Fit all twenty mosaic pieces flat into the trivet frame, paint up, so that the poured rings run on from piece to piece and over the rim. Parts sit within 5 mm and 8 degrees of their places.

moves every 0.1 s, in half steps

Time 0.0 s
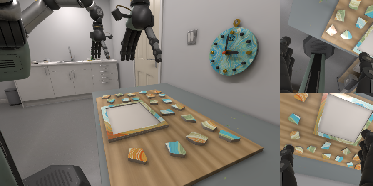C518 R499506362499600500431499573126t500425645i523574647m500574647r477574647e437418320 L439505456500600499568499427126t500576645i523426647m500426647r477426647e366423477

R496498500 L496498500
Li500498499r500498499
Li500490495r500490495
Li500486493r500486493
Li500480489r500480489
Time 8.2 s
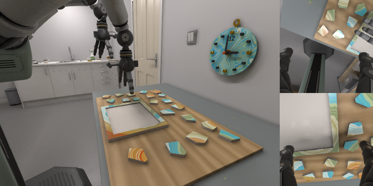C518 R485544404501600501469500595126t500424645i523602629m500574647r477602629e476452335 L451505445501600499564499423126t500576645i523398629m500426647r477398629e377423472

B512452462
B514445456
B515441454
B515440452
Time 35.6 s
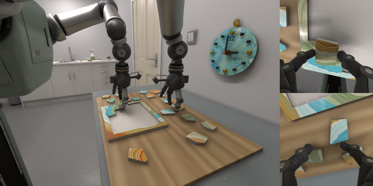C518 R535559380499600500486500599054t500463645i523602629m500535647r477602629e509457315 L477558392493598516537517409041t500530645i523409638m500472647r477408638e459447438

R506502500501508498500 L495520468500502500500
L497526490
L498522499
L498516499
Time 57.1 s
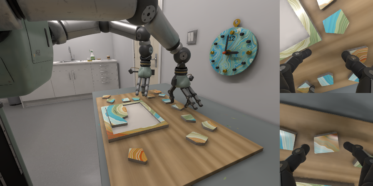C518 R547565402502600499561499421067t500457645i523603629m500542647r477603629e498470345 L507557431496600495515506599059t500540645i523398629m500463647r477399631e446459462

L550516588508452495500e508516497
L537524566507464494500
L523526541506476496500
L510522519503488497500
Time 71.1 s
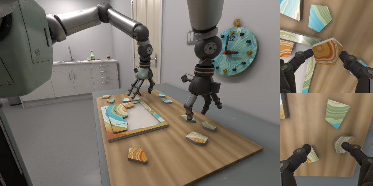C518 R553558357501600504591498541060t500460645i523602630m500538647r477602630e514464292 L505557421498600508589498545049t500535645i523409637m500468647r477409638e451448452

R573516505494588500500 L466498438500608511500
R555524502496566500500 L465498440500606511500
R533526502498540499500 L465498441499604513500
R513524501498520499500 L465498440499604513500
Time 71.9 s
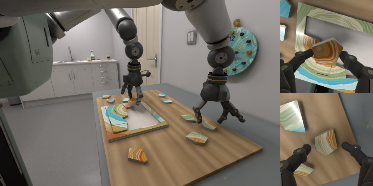C518 R564565358501600501600499497060t500460645i523602630m500538647r477602630e514472306 L491557395496599513545513412049t500535645i523409637m500468647r477409638e456436431

L480514469498556510500e513502466
L489522485499530504500
L494528493499512502500
L496524500500502500500
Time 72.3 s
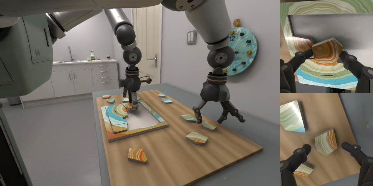C518 R565565358501600501600499497060t500460645i523602630m500538647r477602630e514472305 L489562392495599514525514404049t500535645i523409637m500468647r477409638e459438426

L497516501
L498508499
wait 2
L497498501
hold
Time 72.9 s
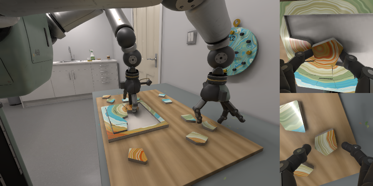C518 R565565358501600501600499497060t500460645i523602630m500538647r477602630e514472305 L489564392495599514526514404049t500535645i523409637m500468647r477409638e460440426

hold
L499498502
R496496500
L499498502
hold
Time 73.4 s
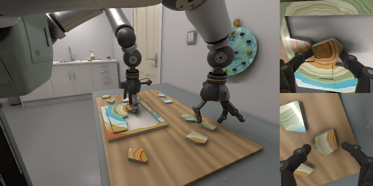C518 R564565358501600501600499497060t500460645i523602630m500538647r477602630e514472305 L489564392496599514526514404049t500535645i523409637m500468647r477409638e460440426

R496498499
hold
L496500500
L493502502
L491502501
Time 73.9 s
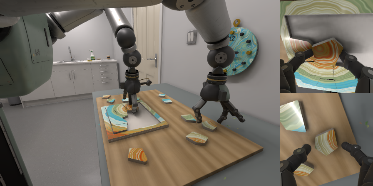C518 R564565358501600501600499497060t500460645i523602630m500538647r477602630e514472305 L489564392496599514526514404049t500535645i523409637m500468647r477409638e460440426

L493500502502502501500
L494498500
hold
hold
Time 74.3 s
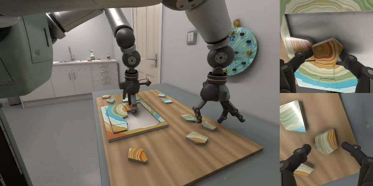C518 R564565358501600501600499497060t500460645i523602630m500538647r477602630e514472305 L488565392495599514525515404049t500535645i523409637m500468647r477409638e460440425

hold
R496512500t500503500m500496500 L497500501t500498500m500503499
R495524502t500505500m500495500 L497500501499498502500t500499500m500500501
R496520500m500495500 Lt500501500m500499500
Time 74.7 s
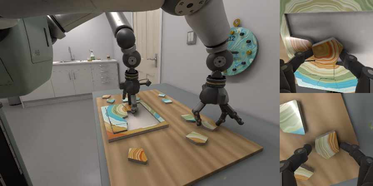C518 R564568358501600501600499497054t500463645i523602630m500534647r477602630e514474306 L488565392494599514526515405050t500535645i523409637m500467647r477409638e460440425

R497508501t500505500m500495500 Lt500501500m500499500
Rt500505500m500495500 L497498501t500502500m500499500
Rt500505500m500495500 L496494500m500498500
Rt500505500m500494500 L491488507500496500500t500504500i500495496m500496500r500495496
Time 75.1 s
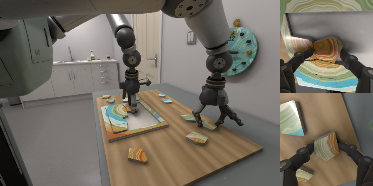C518 R564569358501600501600499497045t500467645i523602630m500530647r477602630e514475306 L488564393494599514526515405053t500537645i523408637m500466647r477408638e460440426

R496496499t500501500m500498500 L485482518500488500500t500503500i500493495r500492494
R496488499t500503499i500498502m500494498r500498502 L465474540499474497500i500493495r500491493e473494558
R496478500i500496504r500496504 L446468563500460496500i500495497r500494495e457498595
R492464503500498500500t500504499i500495504m500494498r500495504 L429472584498448493500i500496497r500496497
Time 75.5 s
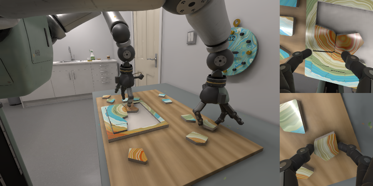C518 R564566358501600501600499497044t500467645i523600632m500529646r477600632e514474305 L479559403493599512548514413058t500539645i523400631m500463647r477399631e454438438

R485456507500492500500t500505499 L421480594498442493500i500497498e423516627
R462456511500480500500i500497502r500497502 L417488599498436493500e409528630
R435462518502466501500i500496503r500496503 L418496597497436492500i500497497r500499499e394520616
R412474524504452500500i500495504m500494499r500495504 L418498597497438492500i500498498
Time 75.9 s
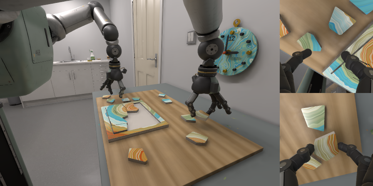C518 R554558361501600502599499517044t500468645i523595635m500529646r477595635e514468300 L462557425495600507583508445058t500539645i523399631m500463647r477399631e434441465

R393488528505440498500e498478465 L418500597496438494500i500498498
R385496531505436498500e498482478 L421506594494440493500i500497497
R385498531505436498500i500500499r500500499e499490487 L427516585494444493500i500497497
R385500533505436498500e498494495 L443524564495458496500e383574549
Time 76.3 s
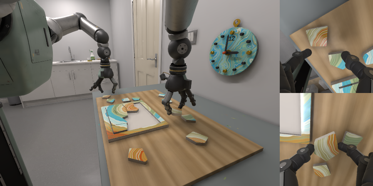C518 R529557368502600506580495560044t500468645i523591638m500529646r477591638e514464294 L445559444498600500599502484058t500539645i523399631m500463647r477399631e401450484

R385500533506434496500i500499500r500499500e498492506 L463528541497472497500e417580532
R387498532506434496500e499492515 L481524521501484498500e462554515
R388498530506436496500e498492523 L493516506e496526505
R389500528507438494500e497492531 L500508500
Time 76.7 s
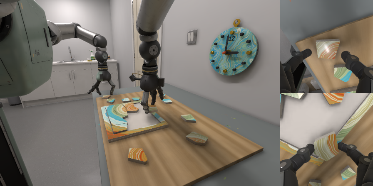C518 R504557375502599511541489591044t500468645i523591638m500529646r477591638e513461296 L442564448500600499600500494058t500539645i523400631m500463647r477399631e389463489

R398502527505442493500
R421508521504456495500 L499498497
R446514513503472499500
R470522506501484498500
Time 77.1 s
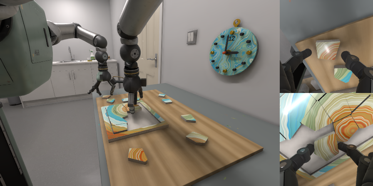C518 R489560380501599514512486598044t500468645i523591638m500529646r477591638e513462304 L442565448499600499600500494058t500539645i523400631m500463647r477399631e389463489

R490526498500494500500
R499524497
R501516498
R499508497
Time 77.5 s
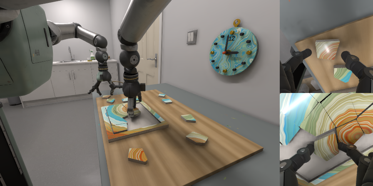C518 R489564380501599514511486598044t500468645i523591638m500529646r477591638e513465305 L442565448499600499600501494058t500539645i523400631m500463647r477399631e389463489

hold
hold
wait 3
R501498496 L500498496
hold
